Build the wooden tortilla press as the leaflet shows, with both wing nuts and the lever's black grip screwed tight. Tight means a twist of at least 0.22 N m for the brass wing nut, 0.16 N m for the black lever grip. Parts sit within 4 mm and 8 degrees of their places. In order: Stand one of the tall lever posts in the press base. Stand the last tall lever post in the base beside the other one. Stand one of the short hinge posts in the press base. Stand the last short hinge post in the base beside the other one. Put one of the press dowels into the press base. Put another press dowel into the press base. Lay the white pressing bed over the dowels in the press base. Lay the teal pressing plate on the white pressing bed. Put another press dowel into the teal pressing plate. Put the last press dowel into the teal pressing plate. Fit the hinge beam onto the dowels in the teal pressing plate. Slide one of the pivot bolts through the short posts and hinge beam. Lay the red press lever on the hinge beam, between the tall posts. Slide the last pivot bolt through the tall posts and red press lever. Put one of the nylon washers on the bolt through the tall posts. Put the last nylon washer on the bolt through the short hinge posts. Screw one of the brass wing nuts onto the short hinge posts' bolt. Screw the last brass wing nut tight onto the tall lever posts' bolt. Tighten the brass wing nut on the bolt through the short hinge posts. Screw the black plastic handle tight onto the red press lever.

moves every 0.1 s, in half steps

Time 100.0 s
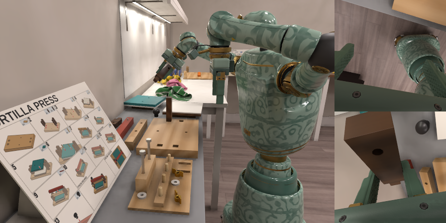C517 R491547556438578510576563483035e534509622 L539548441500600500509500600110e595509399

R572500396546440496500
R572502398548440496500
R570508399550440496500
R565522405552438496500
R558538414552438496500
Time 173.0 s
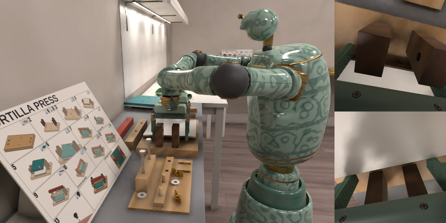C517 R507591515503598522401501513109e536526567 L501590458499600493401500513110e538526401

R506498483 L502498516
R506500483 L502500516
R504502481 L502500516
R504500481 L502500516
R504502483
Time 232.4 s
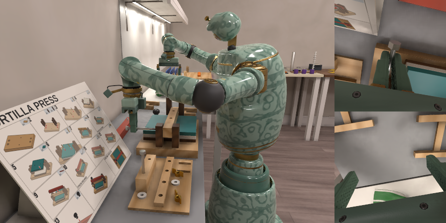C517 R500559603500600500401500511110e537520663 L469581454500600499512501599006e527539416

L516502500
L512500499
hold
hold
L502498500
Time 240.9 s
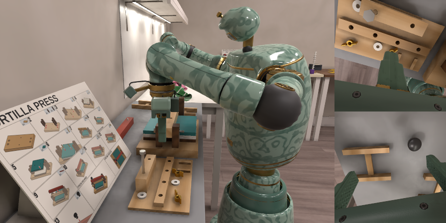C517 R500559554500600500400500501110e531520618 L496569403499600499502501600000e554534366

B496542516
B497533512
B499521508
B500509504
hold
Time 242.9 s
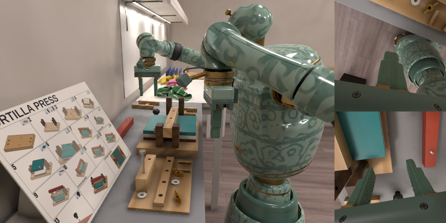C517 R475561509501600500400501503050e508516575 L528559389499600500498500600000e578530345

R417506412
R417508412498504502500
R419514411498506502500
R423526415500506502500
R432548426500506502500
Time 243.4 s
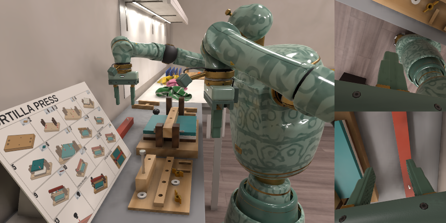C517 R454566486501600501400501507050e499517545 L528559389500600500498500600000e578530345

R444566438498506502500
R459562459
R475548477498502502500
R489526489
hold
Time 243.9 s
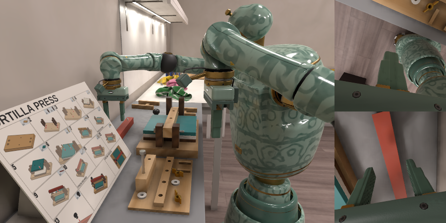C517 R446578478501600500401501510050e498526528 L528559389500600500498500600000e578530345

R500500500500500502500
hold
R500500504
R502506514
R504516530
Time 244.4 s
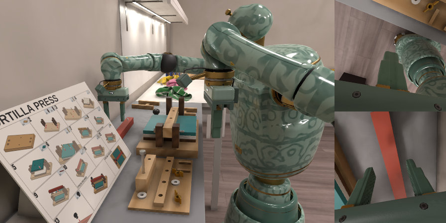C517 R446579480500600500401500510050e498526530 L528559389500600500498500600000e578530345

R506528552
R506538568
R506548568
R507554556500500500500
R506554534
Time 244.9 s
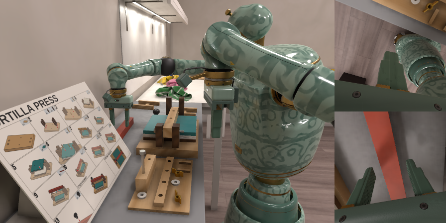C517 R448592495500600500401500510050e497532547 L528559389500600500498500600000e578530345

R504554516
R500544504
R500528502
R502512500
hold
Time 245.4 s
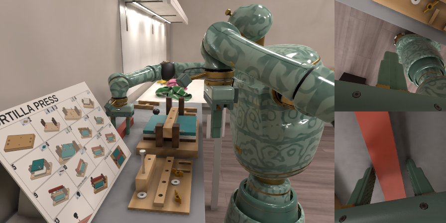C517 R448600496500600500401500510050e497537549 L528559389500600500498500600000e578530344

R500500500
hold
R500498500500500500460
R502498500500500500460
R502498500500500500467
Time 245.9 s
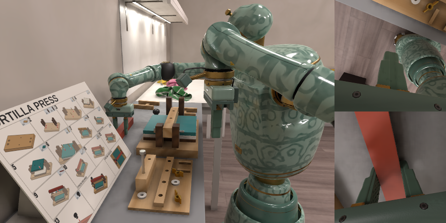C517 R448600496500600500401500510032e497538548 L528559389500600500498500600000e578530345

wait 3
R502484502
R502466502
R502442502500494502500
R506426501500484502500
R512420501500464500500
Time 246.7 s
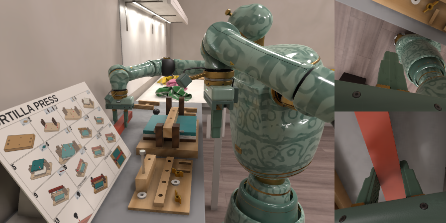C517 R449590496499600500400499505032e497531550 L528559389500600500498500600000e578530345

R518424502500442500500
R527430503500428500500
R535436506502422500500
R545444507502418500500
R555450507500416500500
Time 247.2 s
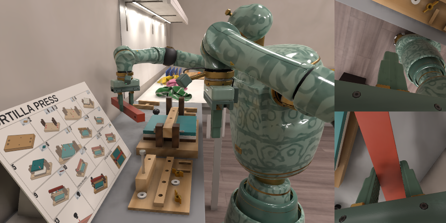C517 R456572497499600500418499443032e500519555 L528559389500600500498500600000e578530345

R562458511500418500500
R566462510502418500500
R568464510502418500500
R569466508500418498500
R570466510500416498500
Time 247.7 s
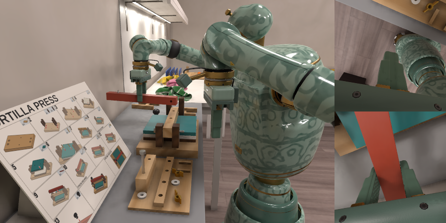C517 R473562499499600499481499402032e505511564 L528559389500600500498500600000e578530344

R570466510502418500500
R570464510502418500500
R568464510500418500500
R570464510500416500500
R568466510502418500500
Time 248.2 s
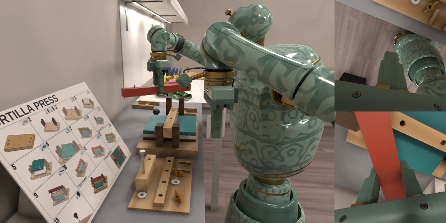C517 R491554502499600499555500417032e511505571 L528559389500600500498500600000e578530344

R568466510502418500500
R567468508500418498500
R563478508500422498500
R555494507500428500500
R541524505500450500500
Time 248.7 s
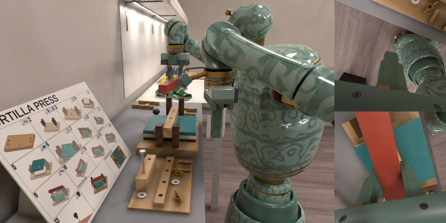C517 R508548504500600499597500475032e515501575 L528559389500600500498500600000e578530345

R527548503500472500500
R514552502500488498500
R504540501
R502520500500500500500
hold
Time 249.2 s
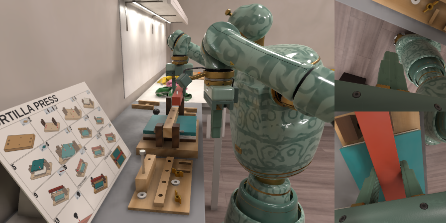C517 R511559504501600500599499488032e513507577 L528559389500600500498500600000e578530345

R502498500
hold
R500498498
R495500489500500496500
R489502475499500492500
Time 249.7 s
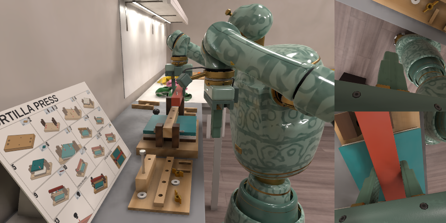C517 R510559503502600500599498488032e512507575 L528559389500600500498500600000e578530345

R480504456499500488500
R475508443498500484500
R475510443498500484500
R478512452498500486500
R484512470
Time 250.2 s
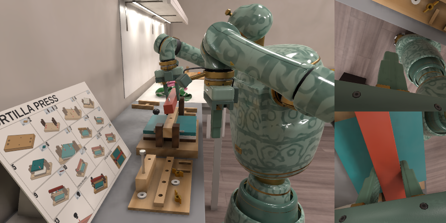C517 R504562489516599499598484488032e505509563 L528559389500600500498500600000e578530345

R490514485
R496512497499500508500e501494494
R500508500502498514500e504488498
R502506500502498518500
R504510500502500518500
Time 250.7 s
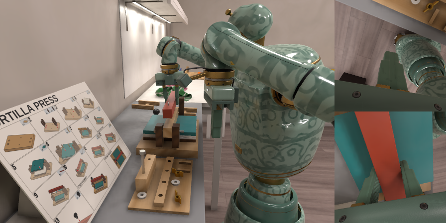C517 R503565488507600500599493488032e505509560 L528559389500600500498500600000e578530345

R504514501501500512500
R504516501
R502518500500500498500
R502520500499498494500
R502518500499498492500
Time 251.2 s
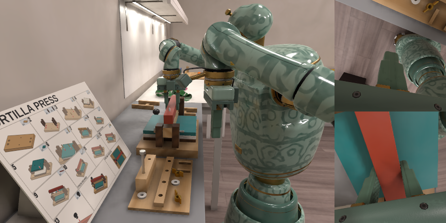C517 R504571488505600500599495489032e504511560 L528559389500600500498500600000e578530345

R502512502499500492500
R502508502
R500506500
hold
R498500500502502500500
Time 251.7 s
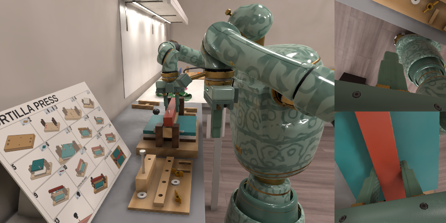C517 R504573488508600499599492489032e503513561 L528559389500600500498500600000e578530345

R498500500
R498500500502502502500
R500502502503502506500
R502502502501502510500
R504500500499500510500
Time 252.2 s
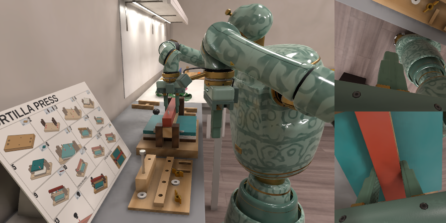C517 R503573489504600501599496487032e503512560 L528559389500600500498500600000e578530345

R504500500499498506500
hold
hold
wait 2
R500500502
R500500504
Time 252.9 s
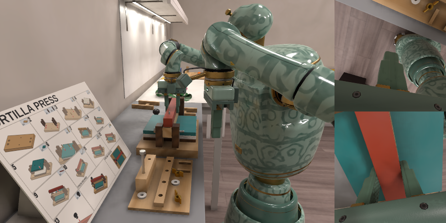C517 R503573489501600501599499488032e503512560 L528559389500600500498500600000e578530345

hold
R502500504
hold
hold
hold
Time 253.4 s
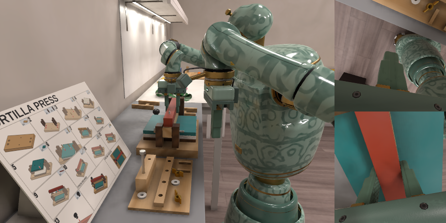C517 R504573489501600501599499488032e504512561 L528559389500600500498500600000e578530345

R500502502500500500518 L488506503509506509530
L474514505519514520500
R502500500 L456522505533524536500
L440528507542532549500
R502498500 L434530508546536559500
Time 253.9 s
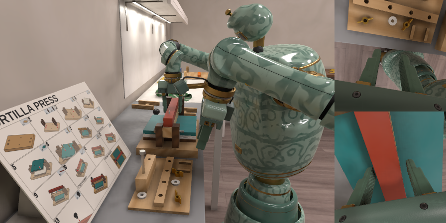C517 R504574489501600501599499488050e504512561 L518564390475593527521478595030e588536343

R500498500 L433528508544534565500
R500486502 L433524508541532570500
R500472502 L434520506537528572500
R501458512 L440516501533520569500
R501452522 L447514496528512563500
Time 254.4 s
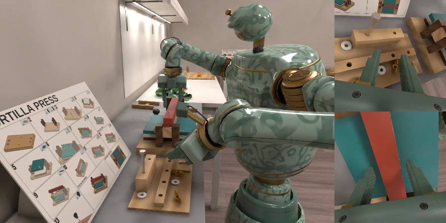C517 R504568490501600501599499488050e505509562 L502570392445557561558474577030e603537342

R498454536 L453514496525510559500
R497468555500500500500 L455514495521508558500
R497478573 L455514495521504558500
R495486591 L459512497519502552500
R493490608 L467510496516500544500
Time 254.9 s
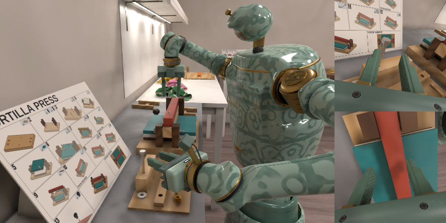C517 R502560509501600500599499488050e513507578 L490575391432509573573495568030e596545343

R495492620 L480506498510500531500
R495494622 L490502499
R497494605502500502500 L498498500502498504500
R498496579
R500498546
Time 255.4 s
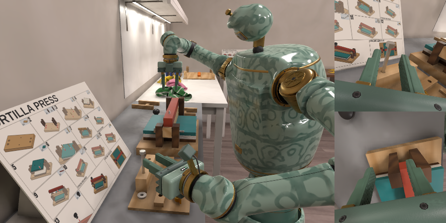C517 R502559535500600499599500488050e530514599 L488575391431500573573500569030e593550343

R498500520
hold
hold
R502498500
L497502504
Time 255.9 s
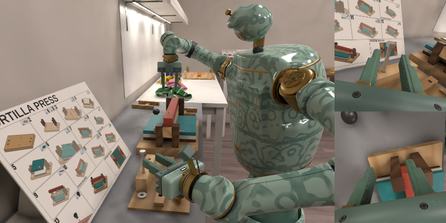C517 R501559536500600500599500488050e532514601 L488575391431500573573500569030e593550343

L489510511
L480516521
L469518530e466520506
L470516532
L477508525
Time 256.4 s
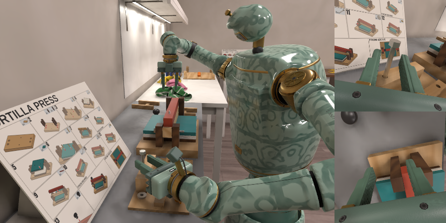C517 R501559536500600500599500488050e531515601 L481580397432500573573500568030e586555345

L488502514
hold
hold
hold
L502498502500500500470
hold
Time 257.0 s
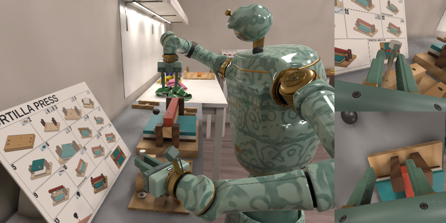C517 R501559536500600500599500488050e531514601 L480579398431500573573500569007e585556345

hold
hold
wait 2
L502490500
L502478500
L502460500
